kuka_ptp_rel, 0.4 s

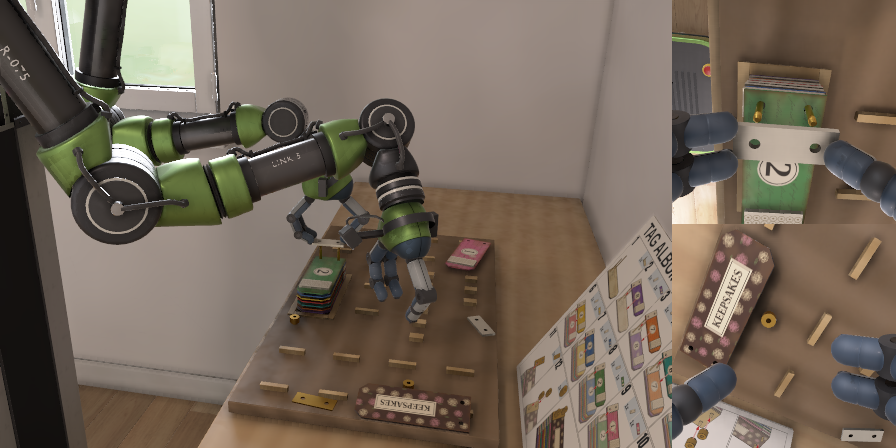R joints -29 20 85 -40 -98 -103, 561 -36 142, 0 0 -100, -55 84 0, 50, tips 0 -35 131, 12 33 132, -12 33 133. L joints 9 -21 123 7 -60 170, 396 262 98, 3 0 -100, 100 1 3, 45, tips 0 30 129, 12 -32 131, -12 -32 131. Torso joints 732. Base. Camera 638 -836 583, -19 91 -37, 98 21 1

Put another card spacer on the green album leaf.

R: GRIP(50.4)
L: PTP_REL {A1 0.86, A2 0.30, A3 -0.59, A4 0.25, A5 -0.12, A6 -1.05}
L: GRIP(30.0)
